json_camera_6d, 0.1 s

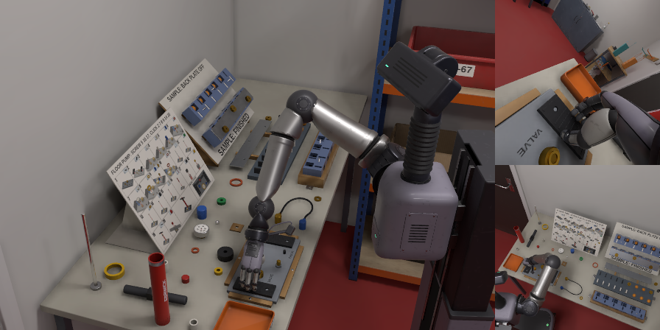R 20 315 1555, -1 85 53, -29 51 -81, 28, tips 12 18 105, 17 58 105, 3 59 105, -10 58 102. Base. Camera 1126, 0 -85 -53
{"arm": {"position": [0.020, 0.315, 1.555], "rotation": [0.958, 0.158, -0.239, -0.286, 0.506, -0.814], "gripper": 0.028, "thumb": [0.012, 0.018, 0.105], "index": [0.017, 0.058, 0.105], "middle": [0.003, 0.059, 0.105], "ring": [-0.010, 0.058, 0.102]}, "base": [0.000, 0.000, 0.000]}

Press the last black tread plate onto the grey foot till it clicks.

{"arm": {"position": [0.020, 0.304, 1.548], "rotation": [0.958, 0.156, -0.240, -0.286, 0.507, -0.813], "gripper": 0.033, "thumb": [0.012, 0.017, 0.105], "index": [0.017, 0.064, 0.106], "middle": [0.003, 0.059, 0.106], "ring": [-0.010, 0.058, 0.102]}, "base": [0.000, 0.000, 0.000]}
